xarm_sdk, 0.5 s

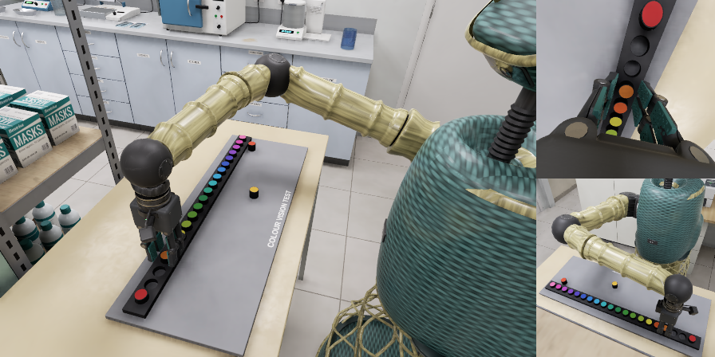R 655 240 913, 1 -1 -100, 100 7 0, 36. Camera 315 646 1486, 22 -77 -60, -95 -31 4
arm.set_servo_cartesian([655.1, 240.2, 912.7, 179.7, 0.5, 93.8])
arm.set_gripper_position(270)

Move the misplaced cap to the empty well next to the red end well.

arm.set_servo_cartesian([657.8, 210.4, 928.9, 179.7, 0.5, 93.7])
